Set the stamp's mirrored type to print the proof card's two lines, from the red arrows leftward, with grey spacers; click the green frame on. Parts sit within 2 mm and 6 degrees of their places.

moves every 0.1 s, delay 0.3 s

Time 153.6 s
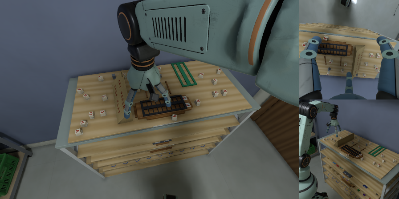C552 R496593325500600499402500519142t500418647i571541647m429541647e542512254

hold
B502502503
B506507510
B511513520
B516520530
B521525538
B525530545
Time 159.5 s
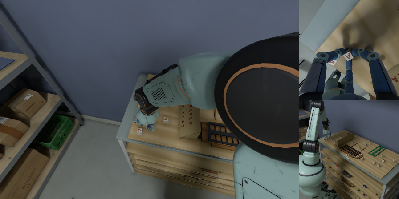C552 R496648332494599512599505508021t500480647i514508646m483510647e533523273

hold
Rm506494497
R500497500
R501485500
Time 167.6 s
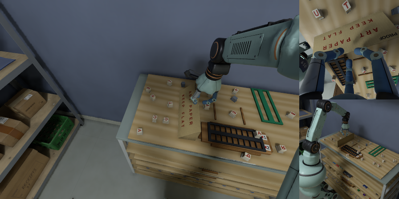C552 R553623351497600502589502546031t500476646i520512646m480512647e556520271

R443504529499537500500
R444508528499532500500
R451513524500524500500
R461519519500516500500
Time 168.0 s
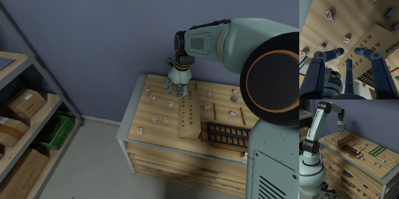C552 R528624363500600501600500490031t500476646i520512646m480512647e546527282

R473522513500509501500
R486522507500504501500
R495515503
R499507501
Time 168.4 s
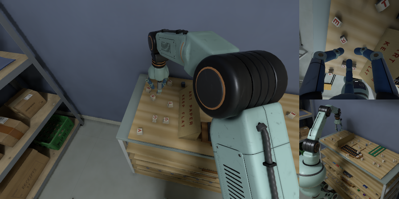C552 R508630373501600499591499459031t500476646i520512646m480512647e535541293

hold
R500500500
hold
R499508501
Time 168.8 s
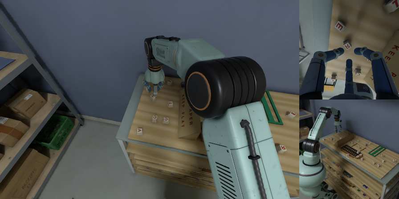C552 R506636374500600499591499458031t500476646i520512646m480512647e533546296

R498522504501499500500
R498529504501498500500
R499527502
R500518500t500505500i496498500m504497500
R500508500
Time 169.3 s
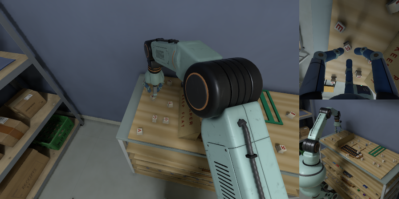C552 R505640375500600500591500458031t500476646i520512646m480512647e532548297

Rt500505500i496498500m504497500
Rt500499500i496497500m500499500
R500500500i496497500m500500499
Rt500503499i498499499m504497498
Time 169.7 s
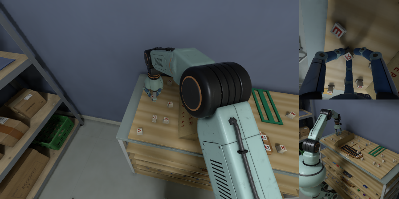C552 R505648375500600500591500459026t500479647i518511647m482511647e531551299

Rt500508497i495497497m508495496
Rt500511496i492496495m512493495
Ri492495495m512492494
Rt500507497i495497497m509492495
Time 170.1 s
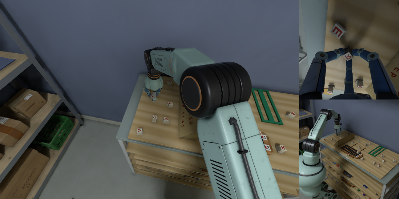C552 R505648375500600500591500459023t500479647i514508646m482510647e531551299

Rt500506498i497498499m507493497
hold
hold
R500484500i496498498
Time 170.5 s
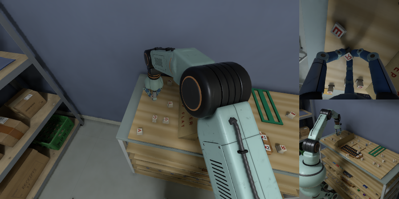C552 R505648375500600500591500459019t500481646i512507645m485511646e531551299

R502465499500498500500
R509450494500492500500
R519444489499486500500
R533448483499478500500t500507497i495499498m507492495
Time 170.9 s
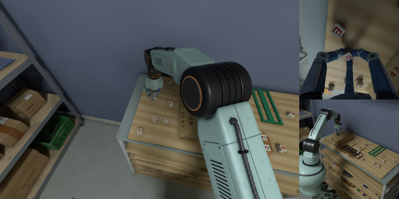C552 R505646375500600500591500459019t500481647i513507645m484511647e532550298

R546460477499471500500t500508497i494498498m509491495
R555475472499466500500t500509496i493497497m510490494
R560487469499464499500
R561496469499464499500
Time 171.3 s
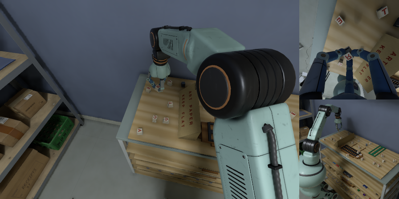C552 R513624371500600500598500479019t500481647i513507645m484511647e538537290

R562500468499463499500
R562501468499463499500
R562501468499463499500
R562500468499462499500
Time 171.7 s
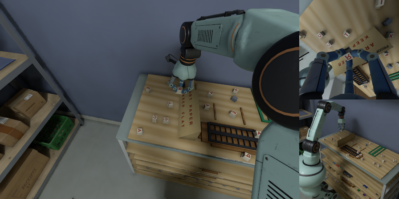C552 R538616358500600500595500531018t500481646i512507645m484510647e549524277

R561500469499463499500
R562500469499463499500
R563501468499463498500
R562503469499464498500
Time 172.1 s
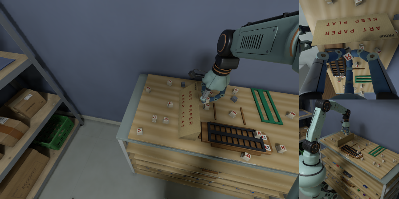C552 R565616345500600499564501576018t500481646i512507645m484510647e558517266

R561507469499464498500
R558519471499468498500
R551530475499475499500
R537539483499484499500
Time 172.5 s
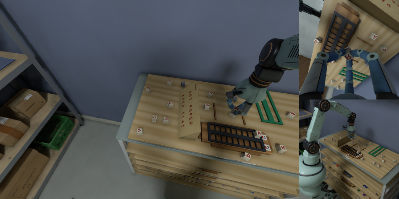C552 R591617331501600499515501599018t500481646i512507645m484510647e563514259

R521543490499492499500
R508537496500496499500
R502528499
R500514500500500499500
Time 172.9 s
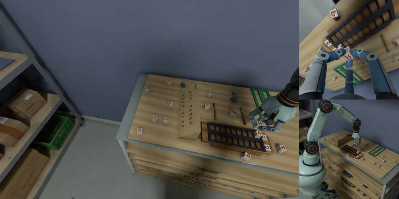C552 R613628320501600499477501597018t500481646i512507645m484510647e571516261

R500505500t500506498i498500499m507491496
hold
Rt500507497
hold
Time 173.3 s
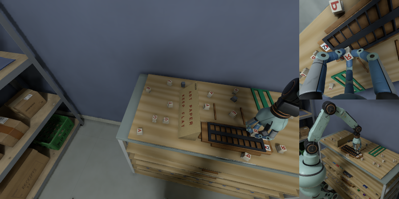C552 R615640319502600499474501597018t500481646i512507645m484510647e575520266

R500501501500499500500
R501502501
R501504501500499500500
R500505500
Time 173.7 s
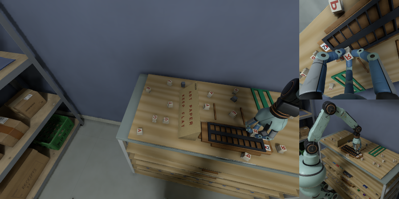C552 R615640319502600499474501597019t500481647i512508645m484510647e575520266

R499506500
R500506500
R500505500
hold
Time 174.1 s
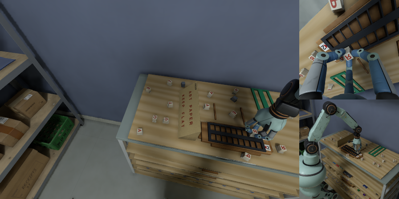C552 R615642319502600499473501596019t500481647i512508645m484510647e576521267

Ri498498499m509491495
Rt500508497i497497498m510491494
hold
Rt500504498i498499499m505495497
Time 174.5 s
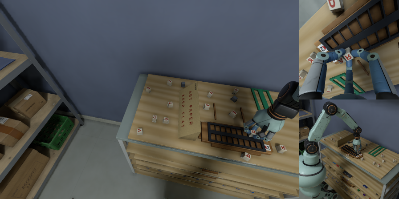C552 R615644319502600499473501596019t500481646i512508645m484510647e576521268

Rt500500499i500501500m499500500
Rt500498500i502502500m498501500
Rt500496500i504503500m496502500
hold
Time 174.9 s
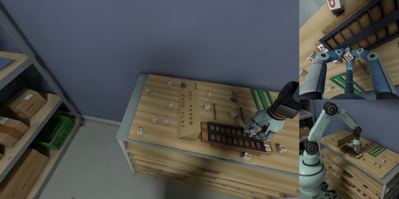C552 R615644319502600499473501596019t500481647i512507645m484510647e576521268

hold
Ri503501501
Ri503501501
R500491500i503501501m500499500
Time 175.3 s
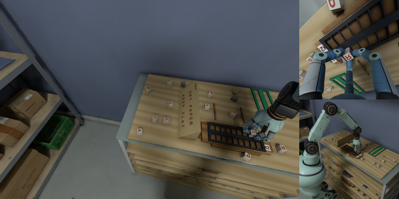C552 R615644319502600499473501596027t500477646i516510645m480512647e576522268

R500476501i503501501
R494461506500498500500
R483452515500496500500
R472455526500492499500
R461468536500487499500
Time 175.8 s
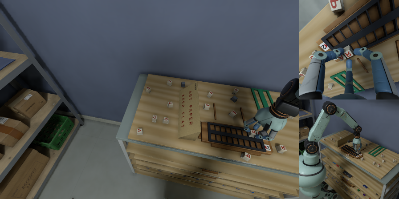C552 R615639320502600499473501596030t500477646i519511646m480512647e575520265

R454482544501484500500
R452492547501482500500
R451497548502481500500
R452500547502482500500
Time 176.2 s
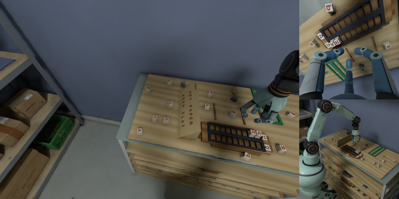C552 R604621330504600500461502592031t500477646i520512646m480512647e567516262

R451501547502482501500
R451501546502482501500
R451501546502481500500
R451501548502481500500
